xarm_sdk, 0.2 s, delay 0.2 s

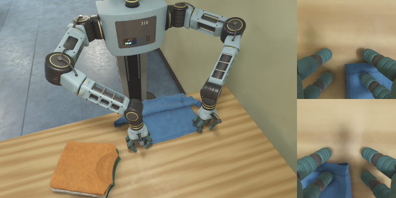R 551 -116 820, 26 0 -97, 0 -100 0, 38, tips 19 -27 131, 19 27 131, -19 28 131, -19 -28 131. L 554 220 820, 26 0 -97, 1 -100 1, 37, tips 19 27 131, 19 -26 131, -19 -28 131, -19 27 131. Base. Camera 839 -173 1567, -57 19 -80, 30 95 1
right.set_servo_cartesian([550.7, -115.8, 820.2, -179.8, -14.9, 0.0])
right.set_gripper_position(286)
right.move_thumb(18.6, -26.9, 131.1)
right.move_index(18.6, 26.9, 130.9)
right.move_middle(-18.6, 28.0, 131.1)
right.move_ring(-18.6, -27.9, 131.1)
left.set_servo_cartesian([553.6, 220.2, 820.2, 179.6, -15.1, 0.5])
left.set_gripper_position(285)
left.move_thumb(18.6, 27.4, 131.0)
left.move_index(18.6, -26.3, 130.8)
left.move_middle(-18.6, -27.6, 130.8)
left.move_ring(-18.6, 27.3, 130.6)
base.move(0.0, 0.0, 0.0)

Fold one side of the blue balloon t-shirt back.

right.set_servo_cartesian([551.4, -109.5, 818.2, -179.9, -15.0, 0.0])
right.set_gripper_position(0)
right.move_thumb(18.6, -1.6, 123.1)
right.move_index(18.6, -8.0, 117.5)
right.move_middle(-18.6, -7.7, 117.7)
right.move_ring(-18.6, 7.4, 117.9)
left.set_servo_cartesian([554.2, 214.2, 818.4, 179.9, -15.1, 0.3])
left.set_gripper_position(0)
left.move_thumb(18.6, 0.2, 122.1)
left.move_index(18.6, 10.8, 115.9)
left.move_middle(-18.6, 9.4, 116.4)
left.move_ring(-18.6, -9.6, 116.4)
base.move(0.1, 0.0, 0.0)
